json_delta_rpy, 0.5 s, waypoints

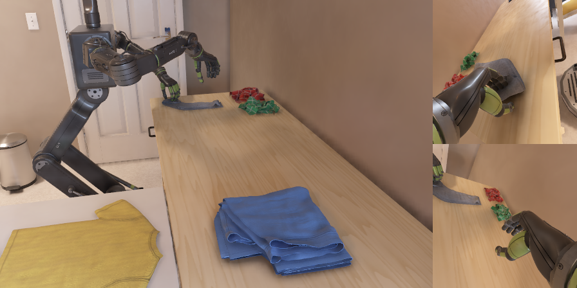R 476 -231 1031, 12 13 -98, 68 71 17, 43, tips 15 18 124, 21 76 125, 4 76 125, -12 76 122, -28 78 109. L 343 240 803, 6 -11 -99, -56 82 -12, 44, tips 15 -18 124, 21 -76 126, 4 -76 125, -12 -77 122, -28 -78 109. Base. Camera 227 -1776 1423, 17 90 -41, 98 -19 -2

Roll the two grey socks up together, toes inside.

{"right": {"thumb": {"thumb_x": 0.1, "thumb_y": -0.1, "thumb_z": -0.3}, "index": {"index_x": -0.1, "index_y": 0.7, "index_z": -0.2}, "middle": {"middle_x": 0.0, "middle_y": 0.8, "middle_z": 0.0}, "ring": {"ring_x": -0.1, "ring_y": -0.3, "ring_z": -0.2}, "little": {"little_x": 0.1, "little_y": 0.1, "little_z": 0.0}}, "left": {"position": {"x": -0.9, "y": -0.4, "z": -6.2}, "grip": 0.46, "thumb": {"thumb_x": 0.1, "thumb_y": 0.2, "thumb_z": 0.0}, "middle": {"middle_x": 1.0, "middle_y": -1.3, "middle_z": 0.6}, "ring": {"ring_x": 0.0, "ring_y": -0.1, "ring_z": 0.0}, "little": {"little_x": 0.1, "little_y": -0.2, "little_z": 0.0}}, "base": {"forward": -0.1, "left": 0.1, "turn_left": 0.0}}
